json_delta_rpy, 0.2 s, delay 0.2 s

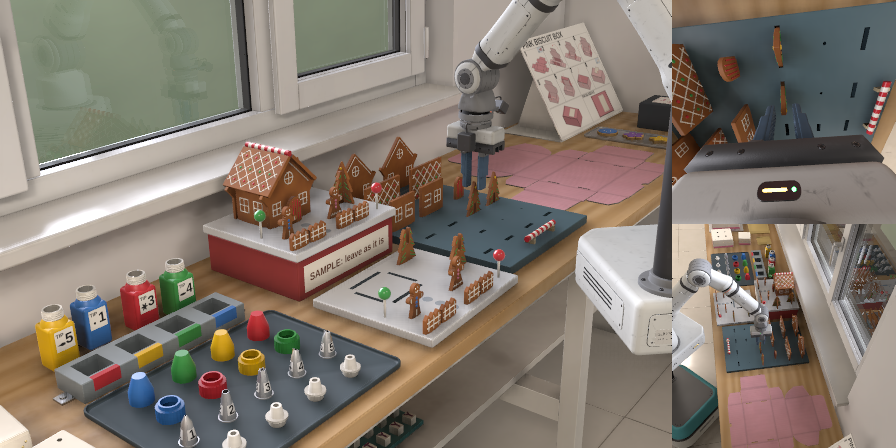R 454 326 86, 0 0 -100, -70 -71 0, 24. Base. Camera -1150 702 639, 93 -5 -36, -7 -100 -4

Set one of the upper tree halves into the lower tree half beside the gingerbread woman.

{"arm": {"grip": 0.06}}
